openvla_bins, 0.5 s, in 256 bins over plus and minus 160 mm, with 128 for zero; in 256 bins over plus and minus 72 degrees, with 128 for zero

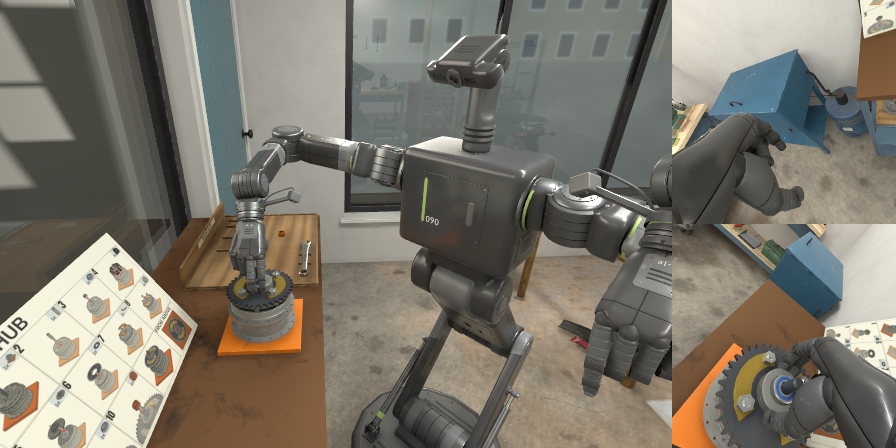R -175 128 846, 1 90 43, 7 43 -90, 50, tips 16 15 124, 24 80 125, 7 80 125, -10 40 60, -21 39 54. L 291 158 403, 0 90 43, 74 -29 61, 33, tips 15 -14 124, 15 -80 125, 6 -43 74, -10 -40 66, -21 -39 60. Base. Camera 617, 0 -90 -43

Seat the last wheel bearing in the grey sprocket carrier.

127 128 128 128 126 127 94 127 128 127 128 128 128 128 128 128 128 128 127 127 129 126 129 128 128 128 128 128 87 128 128 128 128 128 128 128 128 128 128 128 128 128 128 128 128 128 128
